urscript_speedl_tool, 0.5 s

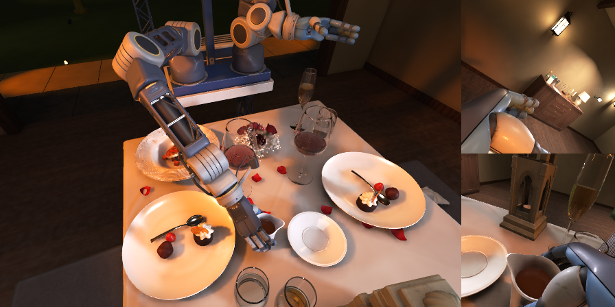R 77 528 270, 56 82 11, 19 0 -98, 61, tips 13 1 105, 18 74 105, 3 76 105, -10 77 102. L 259 185 598, 41 -5 -91, -91 -12 -40, 81, tips 13 10 103, 18 -89 104, 3 -89 105, -11 -90 102. Camera 604, -1 70 71, 100 2 0

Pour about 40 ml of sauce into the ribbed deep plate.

speedl(in_tool([0.000, 0.000, 0.000, 0.00, 0.00, 0.00]), a=5) # right
rq_move(137) # right
set_thumb([0.000, 0.011, 0.000]) # right
set_index([0.000, -0.007, 0.000]) # right
set_middle([0.000, -0.007, 0.000]) # right
set_ring([0.000, -0.016, 0.000]) # right
speedl(in_tool([0.000, 0.000, 0.000, 0.00, 0.00, 0.00]), a=5) # left
rq_move(0) # left
set_thumb([0.000, 0.000, 0.000]) # left
set_index([0.000, 0.000, 0.000]) # left
set_middle([0.000, 0.000, 0.000]) # left
set_ring([0.000, 0.000, 0.000]) # left
